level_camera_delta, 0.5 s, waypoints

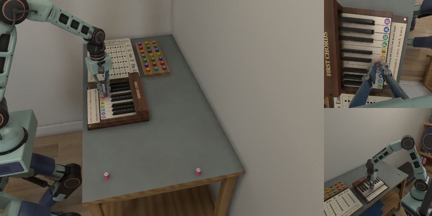R -275 770 1000, 0 100 -1, -84 0 -54, 15. Base. Camera 839, -1 66 75, 100 1 0

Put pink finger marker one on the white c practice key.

R500504500500498500518 B500501500
